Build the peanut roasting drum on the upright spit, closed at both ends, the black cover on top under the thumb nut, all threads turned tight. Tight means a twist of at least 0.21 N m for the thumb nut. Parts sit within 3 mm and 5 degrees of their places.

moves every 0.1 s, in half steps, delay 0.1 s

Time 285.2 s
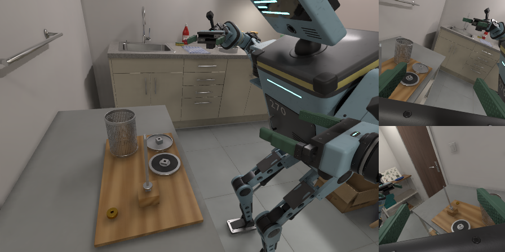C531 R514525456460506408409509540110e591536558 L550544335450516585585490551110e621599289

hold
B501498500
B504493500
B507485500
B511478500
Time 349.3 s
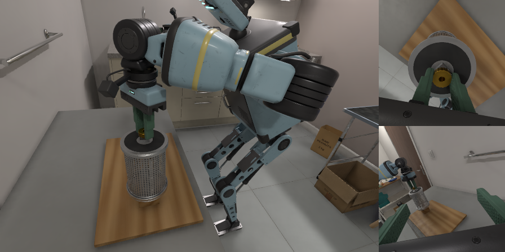C531 R471525509461506408409509540110e547537611 L477568350500600500437501578027e551526334

L500500500500620500500
L500500500500620500500
L500500500500620500500e501506498
L500500500500620500500
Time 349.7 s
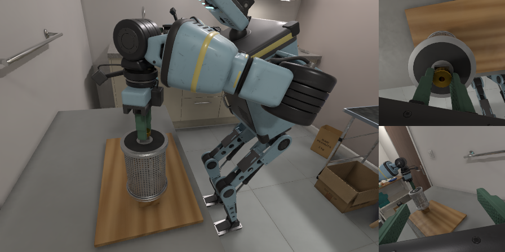C531 R471525509461506408409509540110e547536611 L477568350500600499522501598027e550528333

L500500500500620500500
L500500500500620500500e500500500
L500502500500620500500
L500502500500620500500
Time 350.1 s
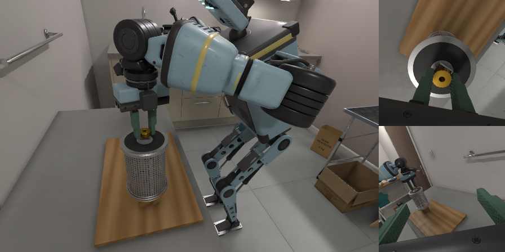C531 R471525509461506408409509540110e547537611 L477568350500600499590500544027e550529333

L500502500502620501500
L500502500502618501500e501504498
L499502502500618500500
L499502502500616500500
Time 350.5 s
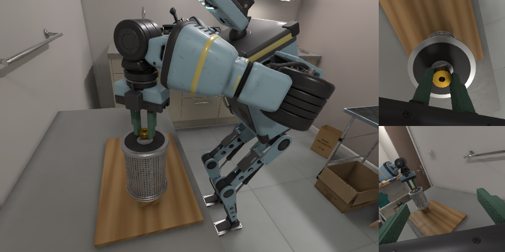C531 R471525509461506408409509540110e547537611 L477568350500600500595500469027e550530333

L500502500502614501500
L500502500502614501500e501504498
L500502500502604501500
L500502500502590501500
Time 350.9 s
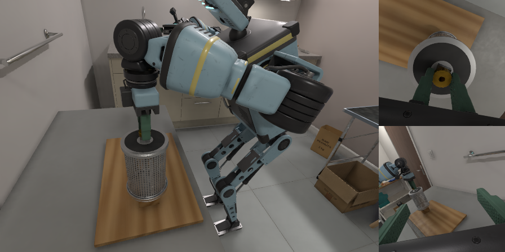C531 R471525509461506408409509540110e547537611 L477568350500600500529500404027e550532333

L500502500502562501500
hold
L500502500502506501500
hold
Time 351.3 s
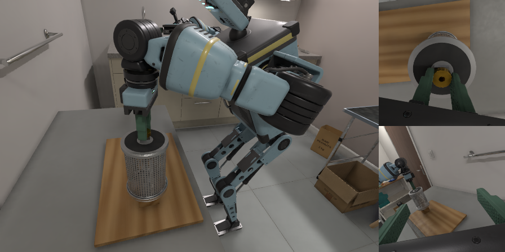C531 R471525509461506408409509540110e547536611 L477568350500600500493500400027e550533333

L499502502500500500512
L499502502500478500500
L500500500502448501500
L500498500502418501500e506494499
